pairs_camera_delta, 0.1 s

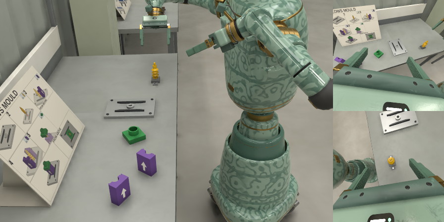R -51 -310 1724, 1 100 -7, -100 2 7, 110. L 101 -201 1229, -79 31 53, 44 -31 84, 110. Base. Camera 1664, -5 -85 -52

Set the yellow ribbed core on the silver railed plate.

R: position x=-1 y=+21 z=+9 rotation rx=+0.0 ry=+0.0 rz=-0.1 grip=-25 | L: position x=+0 y=+0 z=+0
